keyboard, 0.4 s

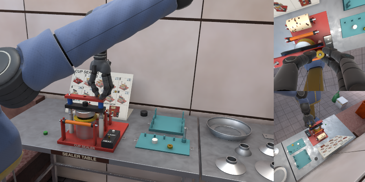R -166 399 1116, 0 100 0, 86 0 -52, 15, tips 0 -20 176, 15 18 178, -15 17 178. Base. Camera 659, 1 32 95, 100 -4 0

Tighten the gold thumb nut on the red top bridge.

> d2 w1 e41 x14
